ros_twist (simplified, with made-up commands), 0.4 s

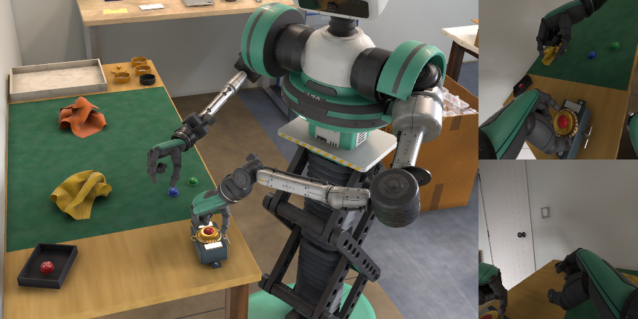R 384 -261 137, 59 57 -57, 80 -36 48, 21, tips 15 22 124, 15 73 126, 6 43 74, -10 40 66, -22 39 60. L 382 -96 72, -3 -1 -100, -42 91 1, 37, tips 15 -11 124, 15 -82 126, 7 -43 73, -10 -40 65, -22 -39 59. Base. Camera 1186 705 983, -64 -56 -53, -67 74 2

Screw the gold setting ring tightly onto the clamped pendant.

right_twist: {linear: {x: 0.000, y: 0.000, z: 0.000}, angular: {x: 0.00, y: 0.00, z: 0.00}}
right_gripper: {position: 0.021}
right_thumb: {thumb_x: 0.000, thumb_y: 0.000, thumb_z: 0.000}
right_index: {index_x: 0.000, index_y: 0.000, index_z: 0.000}
right_middle: {middle_x: 0.000, middle_y: 0.000, middle_z: 0.000}
right_ring: {ring_x: 0.000, ring_y: 0.000, ring_z: 0.000}
right_little: {little_x: 0.000, little_y: 0.000, little_z: 0.000}
left_twist: {linear: {x: 0.000, y: -0.004, z: -0.006}, angular: {x: 0.05, y: 0.00, z: 1.88}}
left_gripper: {position: 0.037}
left_thumb: {thumb_x: 0.000, thumb_y: 0.000, thumb_z: 0.000}
left_index: {index_x: 0.000, index_y: 0.000, index_z: 0.000}
left_middle: {middle_x: 0.000, middle_y: 0.000, middle_z: 0.000}
left_ring: {ring_x: 0.000, ring_y: 0.000, ring_z: 0.000}
left_little: {little_x: 0.000, little_y: 0.000, little_z: 0.000}
cmd_vel: {linear: {x: 0.000, y: 0.000}, angular: {z: 0.000}}
